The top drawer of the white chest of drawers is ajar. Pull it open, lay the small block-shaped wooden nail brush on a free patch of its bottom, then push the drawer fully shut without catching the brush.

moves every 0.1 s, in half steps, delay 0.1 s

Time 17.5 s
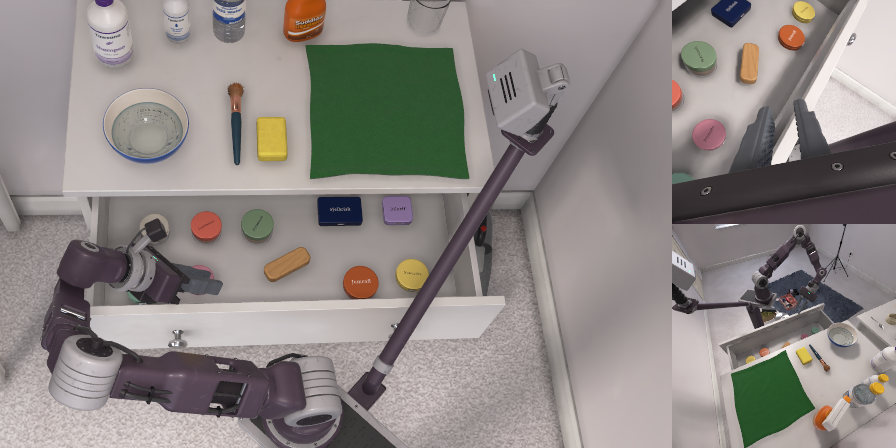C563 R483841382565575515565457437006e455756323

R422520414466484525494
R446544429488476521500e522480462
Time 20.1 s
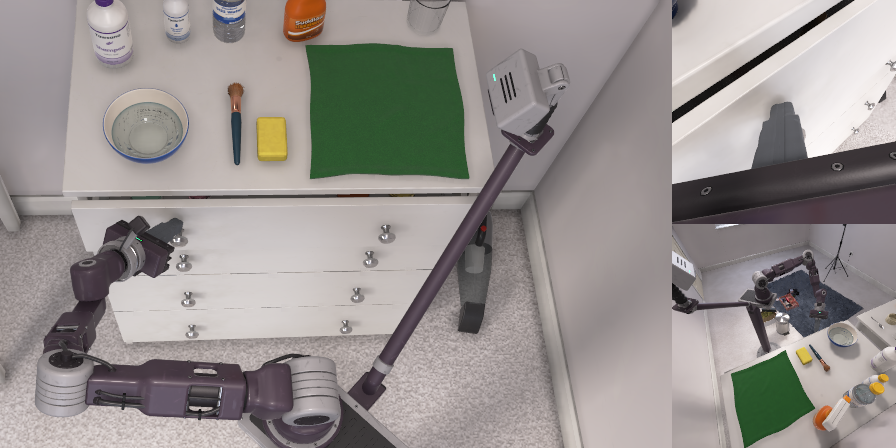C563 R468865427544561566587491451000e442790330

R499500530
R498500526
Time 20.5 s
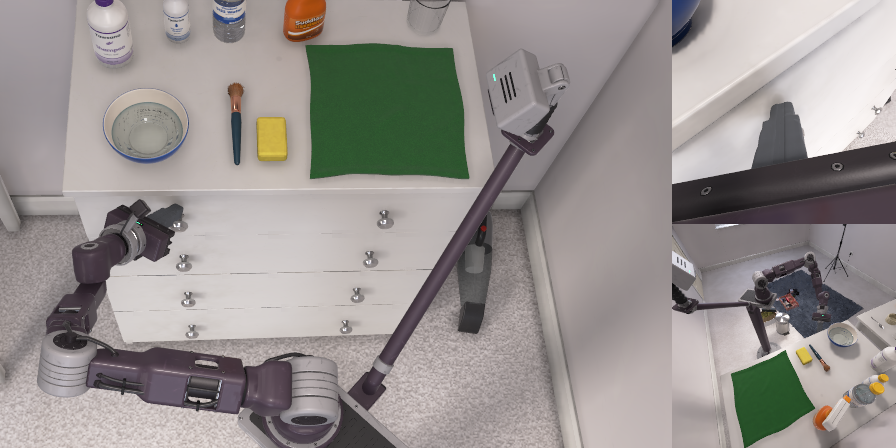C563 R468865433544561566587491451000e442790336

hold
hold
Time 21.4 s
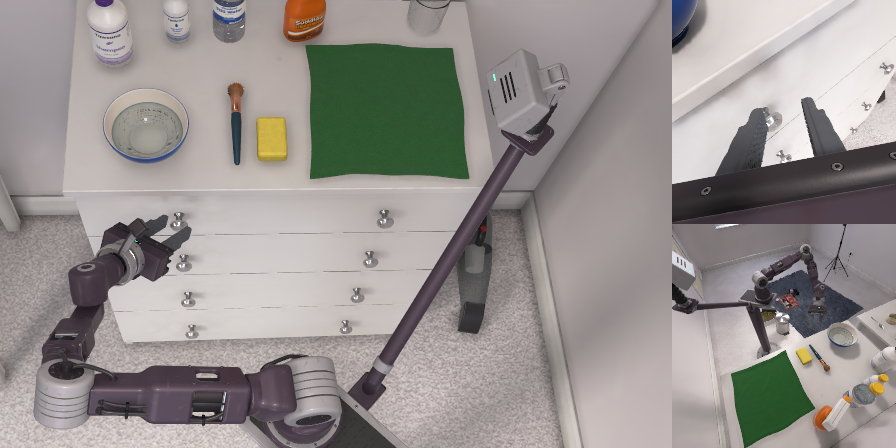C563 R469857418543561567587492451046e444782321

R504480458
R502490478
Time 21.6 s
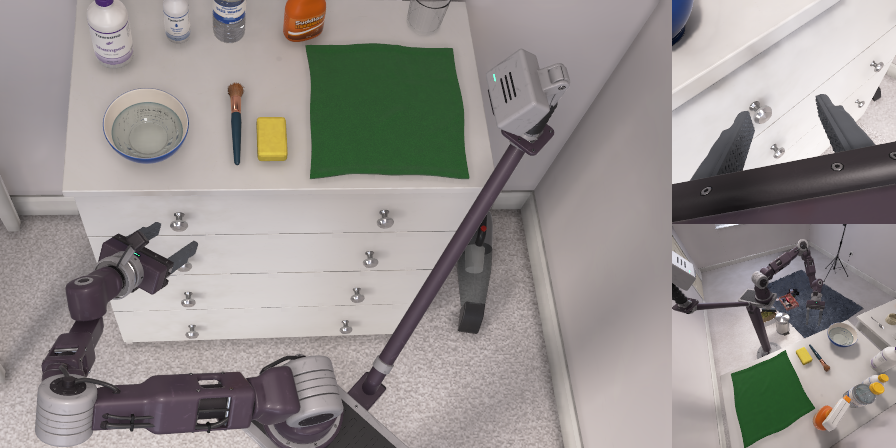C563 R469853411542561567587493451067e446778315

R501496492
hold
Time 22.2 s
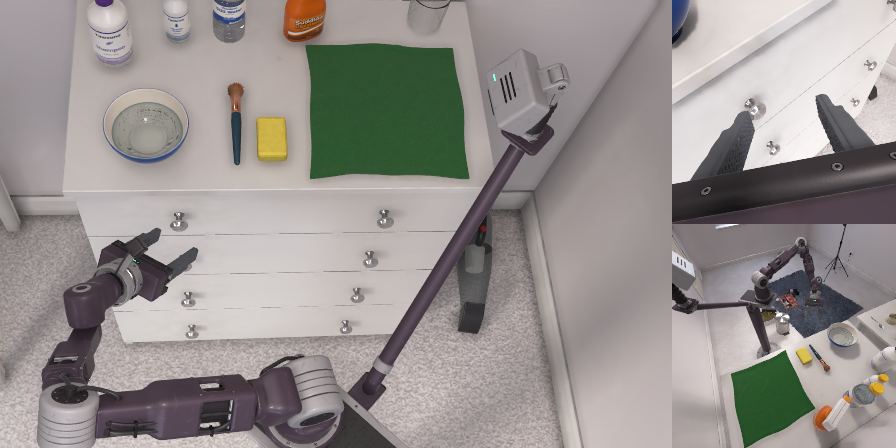C563 R469852409543561567587492451067e447777313

hold
hold
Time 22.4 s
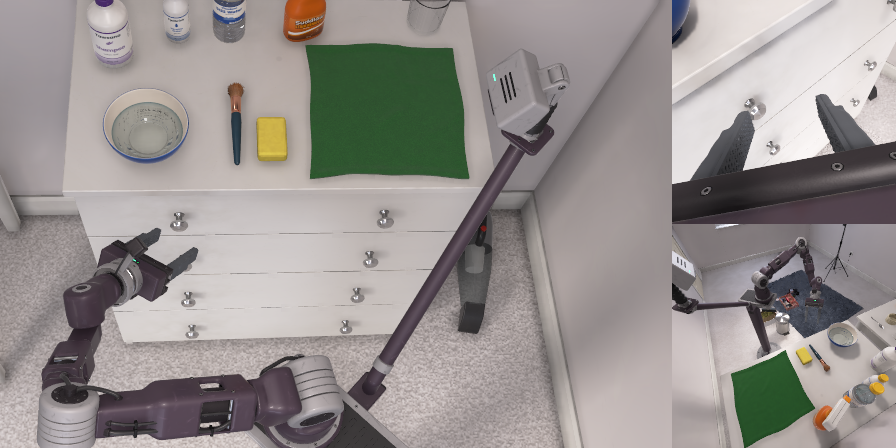C563 R469852409543561567587492451067e447777313

hold
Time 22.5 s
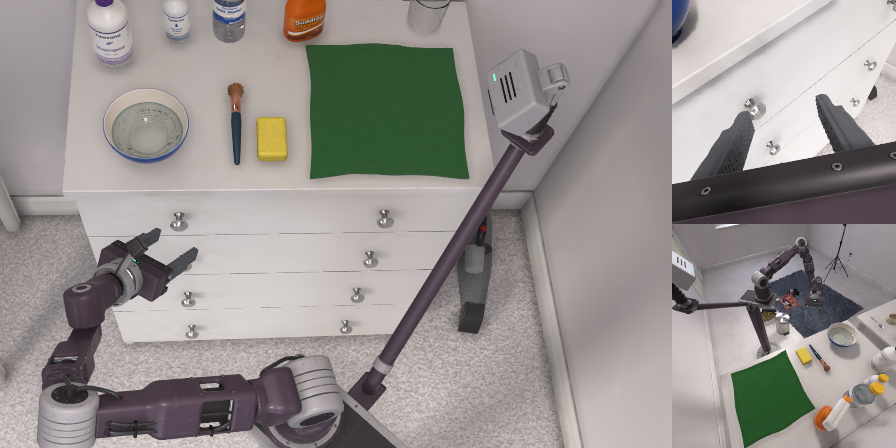C563 R469852409543561567587492451067e447777313

hold
hold
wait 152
done
